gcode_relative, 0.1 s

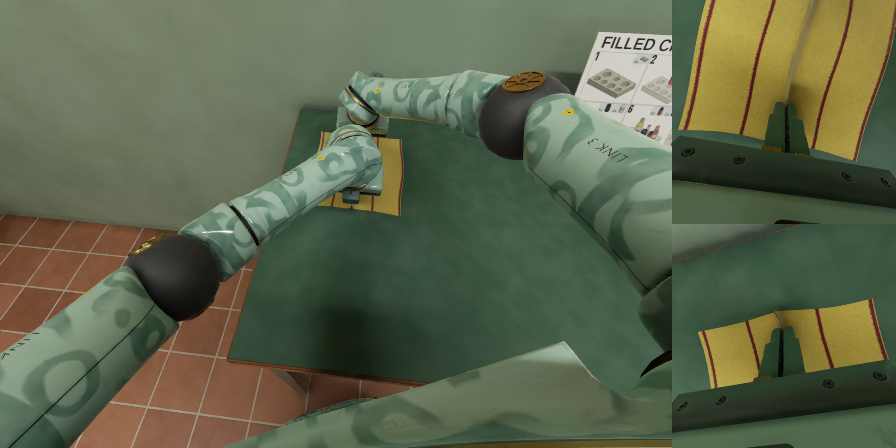R 717 -238 819, 46 -19 -87, -37 -93 0, 2. L 551 -165 819, 39 -16 -90, -37 -93 1, 2. Base. Head -15 56. Camera 148 -18 1326, 54 -14 -83, -26 -97 0

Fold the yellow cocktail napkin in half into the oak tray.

T1 G91 G1 X0.0 Y0.0 Z4.0 A0.0 B0.0 C0.0 S5.5
T2 G91 G1 X0.1 Y0.0 Z4.0 A0.0 B0.0 C0.0 S0.0
